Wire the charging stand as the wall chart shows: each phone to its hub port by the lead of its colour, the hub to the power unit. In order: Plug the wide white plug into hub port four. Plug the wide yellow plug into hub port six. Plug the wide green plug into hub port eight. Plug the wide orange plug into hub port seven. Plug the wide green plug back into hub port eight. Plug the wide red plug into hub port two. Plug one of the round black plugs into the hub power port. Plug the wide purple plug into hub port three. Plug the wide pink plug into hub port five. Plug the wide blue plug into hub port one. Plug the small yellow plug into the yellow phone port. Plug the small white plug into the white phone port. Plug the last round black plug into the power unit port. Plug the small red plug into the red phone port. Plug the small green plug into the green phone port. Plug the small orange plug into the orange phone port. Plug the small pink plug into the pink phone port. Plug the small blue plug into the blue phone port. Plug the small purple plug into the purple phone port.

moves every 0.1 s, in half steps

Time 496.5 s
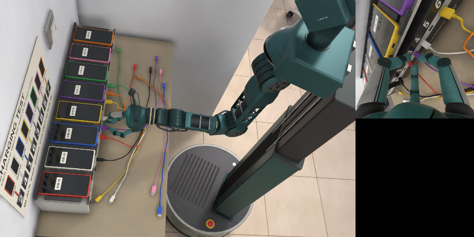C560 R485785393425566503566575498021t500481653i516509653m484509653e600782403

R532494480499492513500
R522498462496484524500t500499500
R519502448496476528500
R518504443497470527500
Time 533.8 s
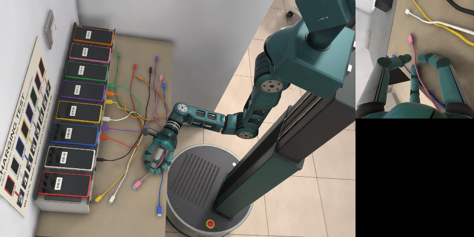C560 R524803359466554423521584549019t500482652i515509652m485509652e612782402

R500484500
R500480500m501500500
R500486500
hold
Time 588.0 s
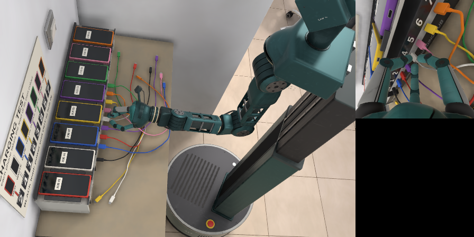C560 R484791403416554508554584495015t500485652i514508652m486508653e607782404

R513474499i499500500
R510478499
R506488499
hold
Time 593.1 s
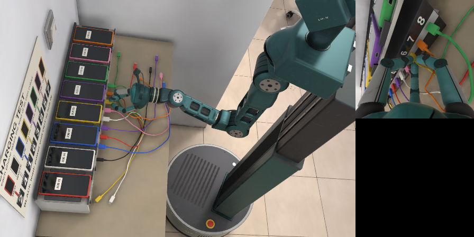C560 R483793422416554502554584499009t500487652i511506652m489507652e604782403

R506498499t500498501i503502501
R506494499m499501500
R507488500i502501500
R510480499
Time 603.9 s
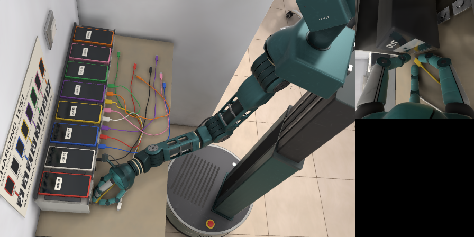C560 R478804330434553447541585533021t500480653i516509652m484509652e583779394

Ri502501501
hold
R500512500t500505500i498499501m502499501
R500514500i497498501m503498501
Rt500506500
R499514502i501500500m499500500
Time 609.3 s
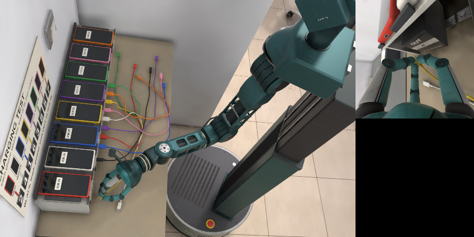C560 R483790330429548449539588529007t500492649i512507651m488507651e588781396

R532456513494512510500
R516476520497512505500
R506490523499512502500
R506492523499512502500
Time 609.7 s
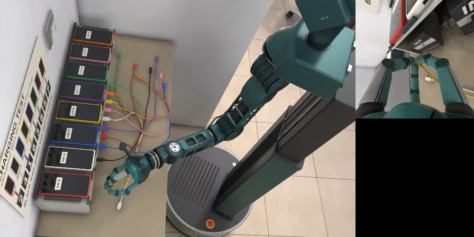C560 R487785335423545454538589523007t500492649i512507651m488507651e594782399

R508488522498510503500
R509488520498510503500
R508488522497512505500
R508492529497514505500
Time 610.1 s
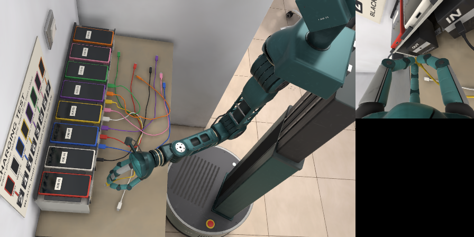C560 R489782340418542460538591519007t500492649i512507651m488507651e597782400

R503498562497526505500
R498504596498542503500
R493510614500548504500
R490514615500548504500
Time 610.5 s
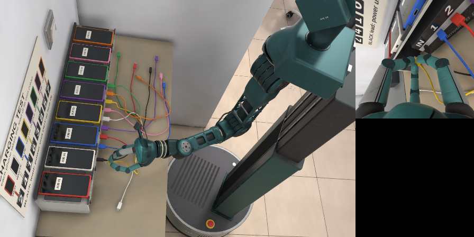C560 R488784361409539485538592506007t500492649i512507651m488507651e603782404

R489518598500542504500
R486520577500532504500
R478522545501518503500
R470520517
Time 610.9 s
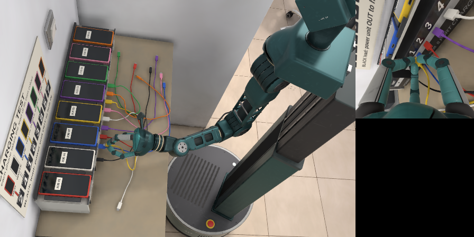C560 R484788375407536502536593499007t500492649i512507651m488507651e603782404

R475518503
R485516497
hold
R500502500
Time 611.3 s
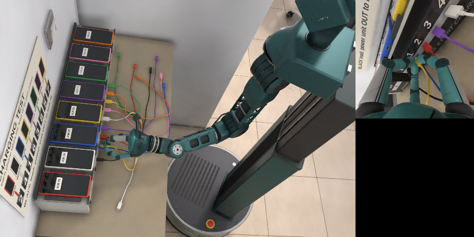C560 R481790375407536502536593499007t500492649i512507651m488507651e600782402

hold
hold
hold
hold
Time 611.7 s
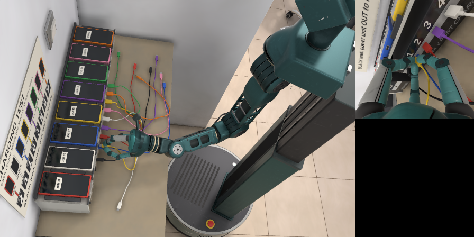C560 R481790375407536502536593499007t500492649i512507651m488507651e600782402

hold
hold
Rt500499500i493496497
R498500499t500497501i496498498m504498498
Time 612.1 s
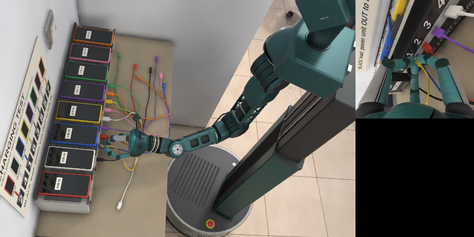C560 R481790375407536502536593499008t500492649i512507651m488507651e600782402

Rt500494502i500500501m500500501
Rt500494503i501501501m499501501
R500502500
hold
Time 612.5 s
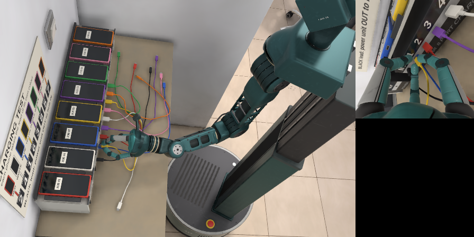C560 R481790375407536502536593499014t500485652i514508652m487508653e600782402

hold
R500502500
R500504500
hold
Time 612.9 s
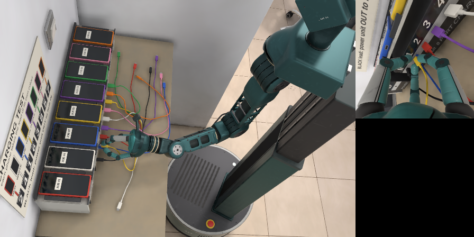C560 R481791375407536502536593499014t500485653i514508652m486508653e600782402

hold
R498502499
hold
R500502500
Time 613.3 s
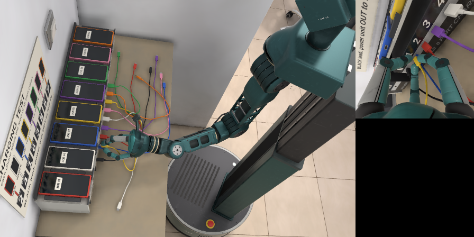C560 R481791374407536502536593499014t500485653i514508653m486508653e600782402

hold
hold
R498502499500506500500t500503500
R498502499500512500500t500503499i497498499m503498499
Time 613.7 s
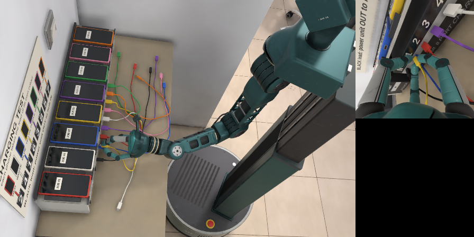C560 R481791375407536505536593498014t500486653i514508652m486508653e600782402

R501502498t500506497i492495496m508495496
Rt500509495i486492493m514492493
R502500501t500510495i484491491m516491491
R502498501
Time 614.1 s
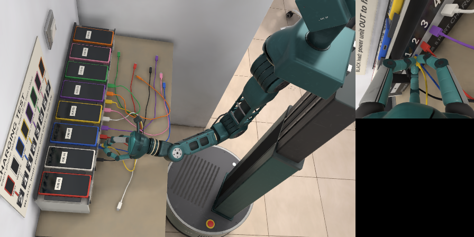C560 R481791374407536507536593497005t500496647i512507652m488507652e599782401

R500496500t500503499
R503494499
R506490499
R510486499
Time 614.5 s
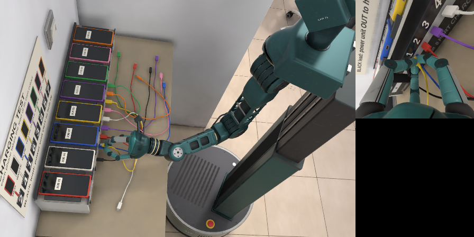C560 R482790374407536507536593497004t500498647i512507652m488507652e599782402

R514482500
R514484500
R510490499
hold
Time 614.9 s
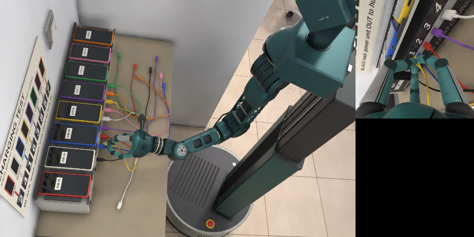C560 R484787374407536507536593497003t500498647i512507652m488507652e601782403

hold
hold
R508490510499500497500
R518478521499502494500
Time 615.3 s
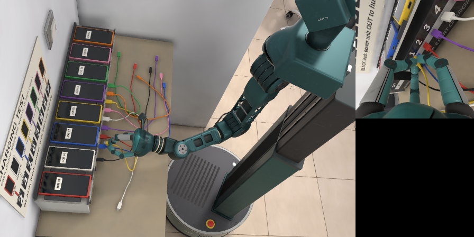C560 R485786376408538507538593497003t500498647i512507652m488507652e602782403

R523470531497502491500
R518466538496502488500
R510466540496500488500
R504468538497498491500
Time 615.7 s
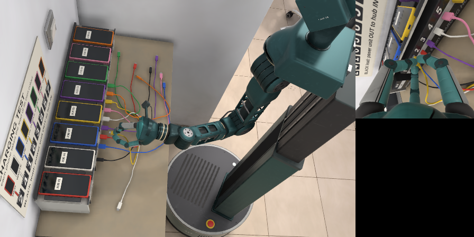C560 R488779383411545507545589494003t500498647i512507652m488507652e606782405

R499472538497498491500
R498476537495500492500
R496478536497498493500
R496480536497498493500
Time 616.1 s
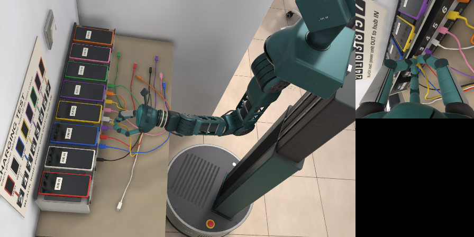C560 R488774391414550504550586492003t500498647i512507652m488507652e607782405

R496480533496498495500
R493486529
R481498519498498499500
R471508508
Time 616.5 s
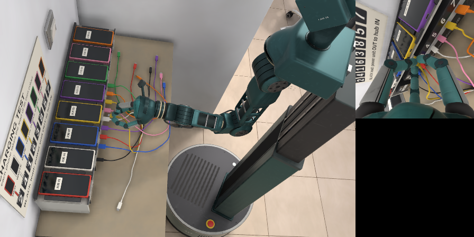C560 R485772396415552502552585491003t500498647i512507652m488507652e605782404

R479510503
R493504500
hold
hold
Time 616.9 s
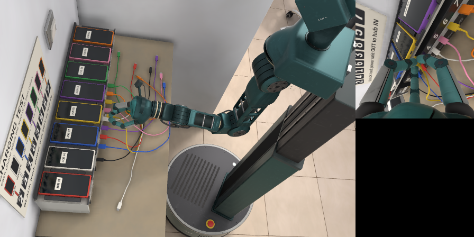C560 R483773396415552502552585491003t500498647i512507652m488507652e602782403

hold
hold
R493502500501496498500
R487502501501494498500
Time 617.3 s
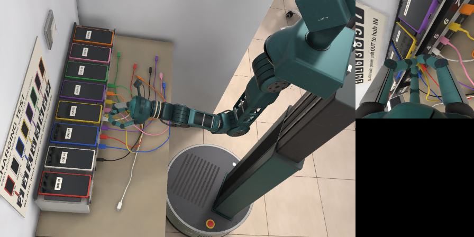C560 R482773396415553501553585492003t500498647i512507652m488507652e602782403

R489500502
R492498502500498500500
R494498501
R497500501
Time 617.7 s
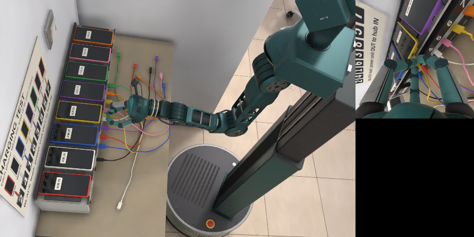C560 R481773397415553499553585493003t500498647i512507652m488507652e600782403

hold
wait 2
R498500499
R496500500
R496500500
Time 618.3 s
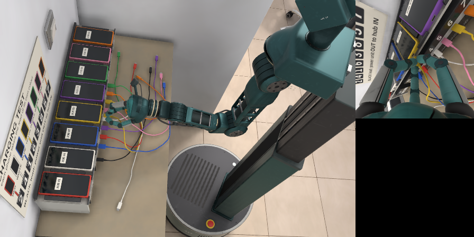C560 R480773396415553499553585493003t500498647i512507652m488507652e600782403

R494500501
R494500501
R494500501
hold
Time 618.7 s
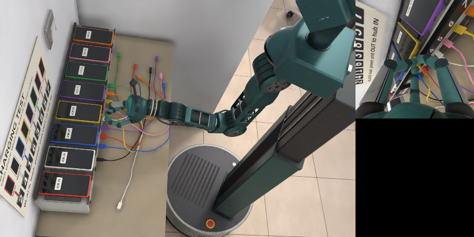C560 R480773397415553499553585493003t500498647i512507652m488507652e599782403

R496500500
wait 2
R494500501
hold
R497502498
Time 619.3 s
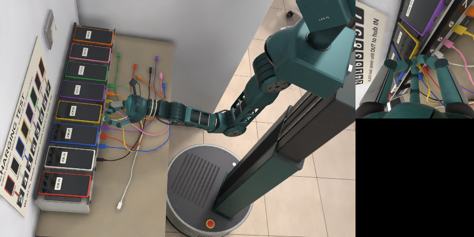C560 R480773397415553499553585493003t500498647i512507652m488507652e599782403

hold
R498500499
R501498498
R500498500
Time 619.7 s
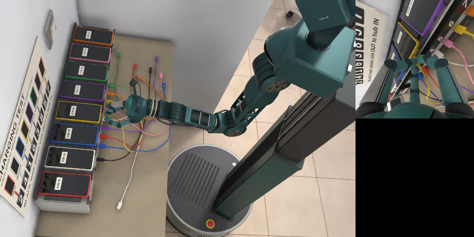C560 R480773396415553500553585493003t500497647i512507652m488507652e599782403

R496498500
hold
R496500500
hold
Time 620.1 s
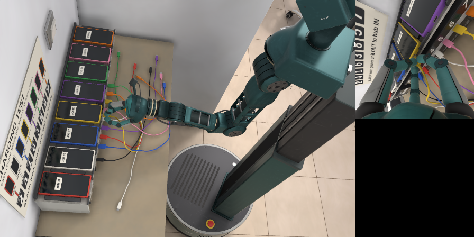C560 R479773397415553500553585493003t500497647i512507652m488507652e598782403

R494500498
R493500500
hold
R491500499
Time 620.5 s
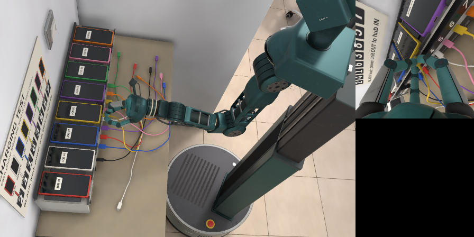C560 R479773397415553500553585493003t500498647i512507652m488507652e598782403

hold
R491502499500500500500
R488502500501500498500
R488500500499500497500
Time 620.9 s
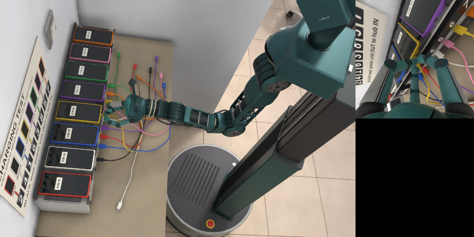C560 R479773397416554500554584493003t500498647i512507652m488507652e597782403

R488500500499500497500
Ri486492492
R488502500501500498500
R487500499
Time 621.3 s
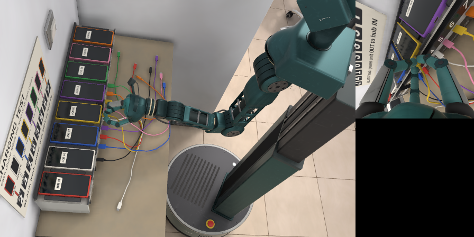C560 R479773397417555500555583493003t500498647i512507652m488507652e596782403

R487500499501500498500
R486502500499500497500
R486502500499502497500
R488502500
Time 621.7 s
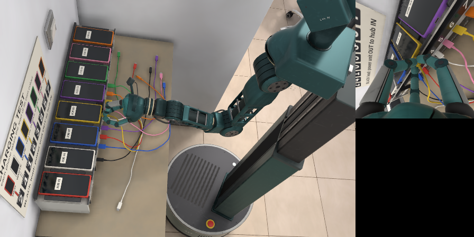C560 R478773397418557501557582493003t500498647i512507651m488507652e595782402

R489502498501500498500
R490500501500500496500
R488500500
R488502500501500498500
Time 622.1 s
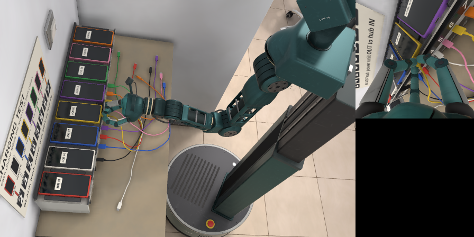C560 R478773397419559501559580493003t500498647i512507651m488507652e593782402

R488502500501500498500
R496502500
hold
hold
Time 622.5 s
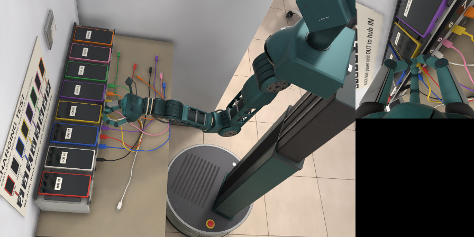C560 R478773397420560502560580493003t500498647i512507652m488507652e593782402

hold
hold
R497502501
hold
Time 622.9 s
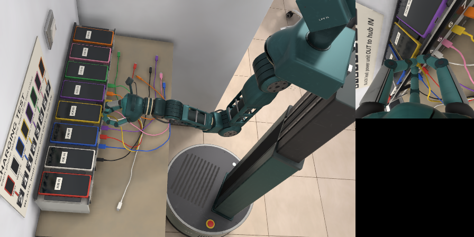C560 R478773397420560501559580493003t500497647i512507652m488507652e593782402

hold
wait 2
R500500500
hold
hold
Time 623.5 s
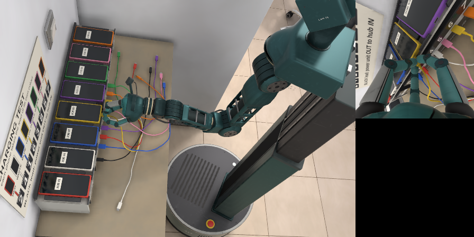C560 R478773397420560502559580493003t500498647i512507652m488507652e594782402

hold
R500500500
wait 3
Rm514492492
R496502500t500496502i491495495m510495495
Rt500489504i499499499m501499499
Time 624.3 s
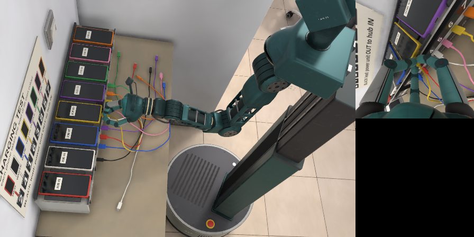C560 R478773397420560502559580493005t500496648i512507652m488507652e594782402

R496502500t500485505i504502501m496502501
Rm496502500
R496502500i504502500m496502500
Ri502501500m498501500
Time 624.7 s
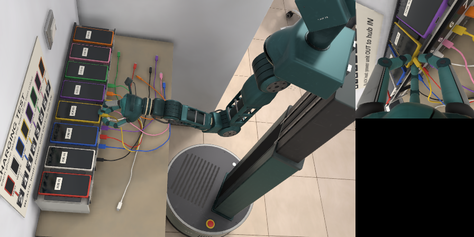C560 R477773397420560502560580493020t500482652i516509652m484509652e593782402

Rt500499500
hold
hold
hold
hold
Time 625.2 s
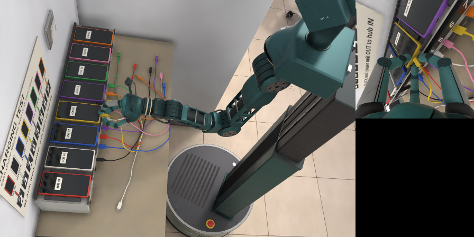C560 R477773397420560502559580493021t500482652i516509652m484509652e593782402

R502498501
R504496500
R507494500
R510488499
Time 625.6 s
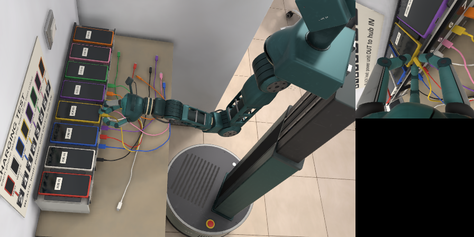C560 R478773397420560502559580493021t500482652i516509652m484509652e593782402

R513484499
R516480498
R517482499
R512488500
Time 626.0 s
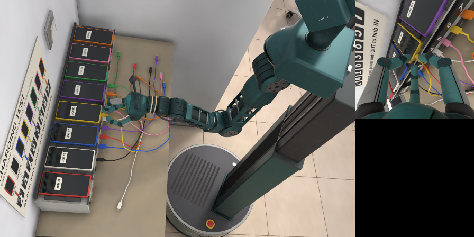C560 R481769396420560501559580493021t500482652i516509652m484509652e594782402

hold
hold
hold
hold
R519494496499500502500t500503500i497499500m503498500
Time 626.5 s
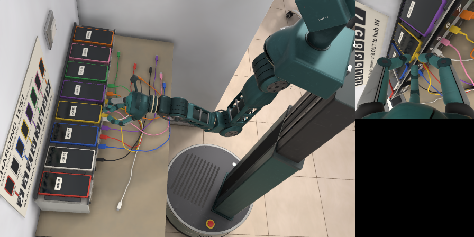C560 R482768396420560502560580493021t500482652i516509652m484509652e595782402

R536488485500496507500t500505500i496498500m504498500
R533488457500488519500m504497500
R518492428499480531500t500505500i496498500m505497500
R511500409502470534500t500502499i497498499m503498499
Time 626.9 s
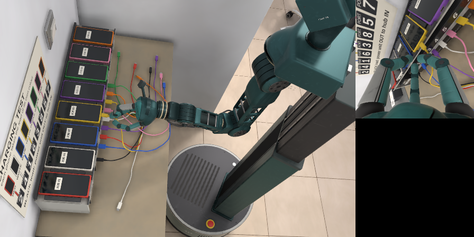C560 R487766388413549495549587497011t500487652i513507652m488507653e604782404

R511506402502462534500t500509496i488493494m511493494
R515516407500458529500t500501499i499499499m502499499
R516526413502454523500t500506498i493496496m508496496
R517532423504452517500t500497502i502501502m497502502
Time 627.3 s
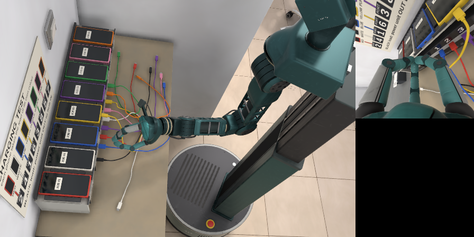C560 R490768368410530469528595510001t500491651i508505650m493504651e609782405

R516542427505450510500t500500501i499499500m501499500
R516550434507448504500t500500499
R515550440508446498500t500499500i502501501m498501501
R514554445513444491500t500498501
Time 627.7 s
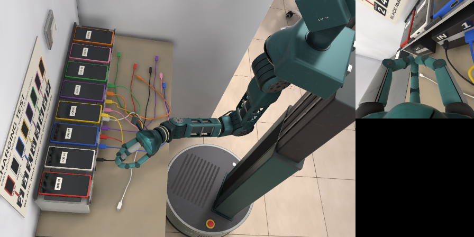C560 R494777352426528439518596523002t500490651i508505651m492504651e605782404

R514556452515444488500
R515558458518446483500
R514558464520450480500
R512554470519458479500
